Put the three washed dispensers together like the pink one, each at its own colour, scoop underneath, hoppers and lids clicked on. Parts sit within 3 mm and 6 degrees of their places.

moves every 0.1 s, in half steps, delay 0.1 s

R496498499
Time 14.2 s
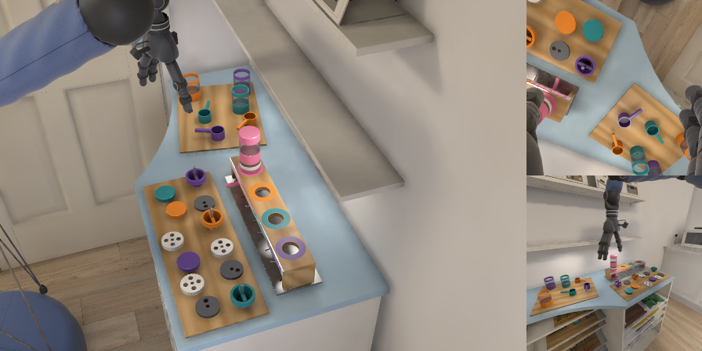C542 R436717575500600500433500574152t500408677i515590678m485590678e440606469

B500500495
B500500481
R498496500 B500500464
B500500450
B500500440
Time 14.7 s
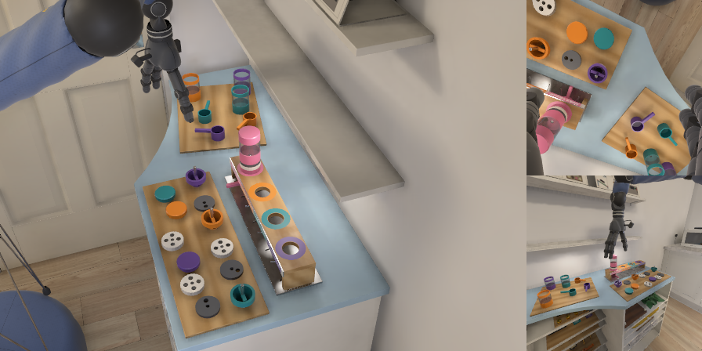C542 R440717563500600500439500579152t500408677i515590678m485590678e436606459

B500500437
B500500441
R496498504 B500500450
B500500465
B500500483
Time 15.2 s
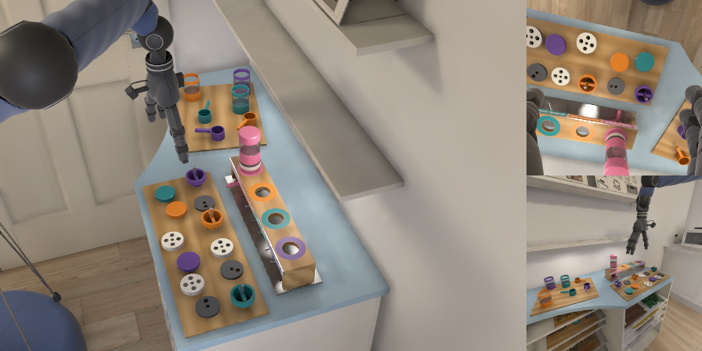C542 R444717527500600500456500590152t500408677i515590678m485590678e419606426

hold
hold
hold
hold
R499514512t500507500i500493500m500493500
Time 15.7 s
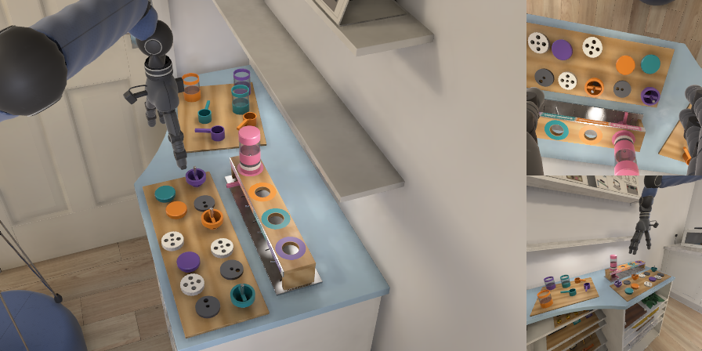C542 R444717524500600500458500591152t500408677i515590678m485590678e416606421

R502532528t500512500i500488500m500488500
R505552542502498498500t500511500i500489500m500489500
R506564552t500509499i500490499m500490499e536524543
R509572555504496496500t500507500i500489500m500489500e539526553
R509572559t500506500i500489500m500489500
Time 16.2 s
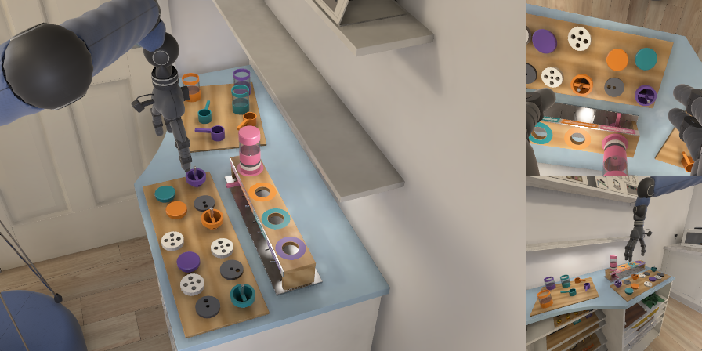C542 R445728532500600500457500590133t500421677i515577678m485577678e422609430

R507574560504496496500t500506500i500488500m500488500
R507576560504496496500t500507500i500489500m500489500
R509576559506496496500t500507500i500489500m500489500e537542555
R509574559506496496500t500508500i500488500m500488500e535546553
R509570555t500509500i500495500m500495500e542570543
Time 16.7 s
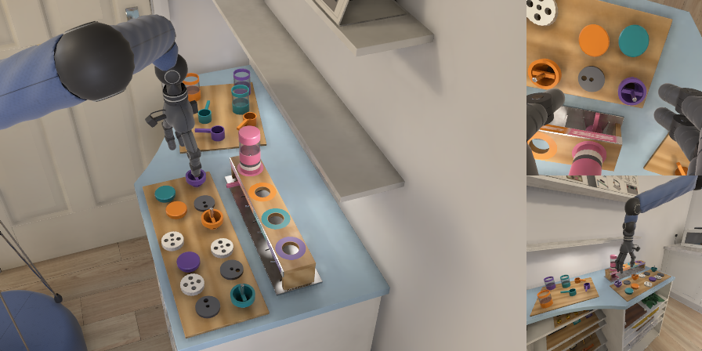C542 R449751550503600502453499588102t500433677i515558678m485558678e433618447

R508564551504498496500t500509500i500495500m500495500e539576537
R505550540t500509500i500497500m500497500
R502532528t500504500i500500499m500500499
R499512516t500504500i500494500m500494500
R499502506t500501500i500499500m500499500
